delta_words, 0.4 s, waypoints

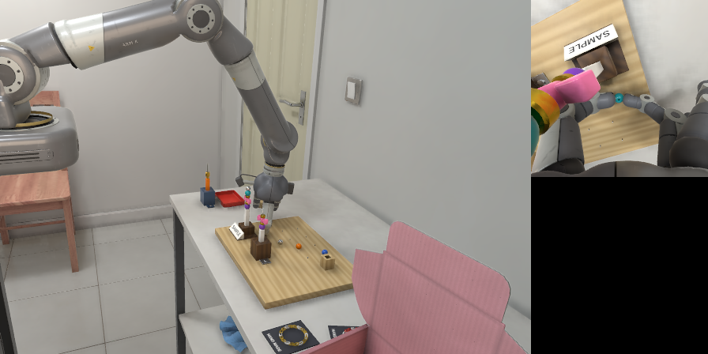R 26 577 1121, -10 99 1, 2 -1 100, 11, tips 0 -19 159, 30 124 157, 0 15 161, -30 125 157. Base. Camera 602, 2 35 94, 100 -5 0

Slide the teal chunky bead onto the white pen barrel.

R right 1 up 15 near 1 cw 1 close 11t500503497i500491507m500494497r500490508 B500500500
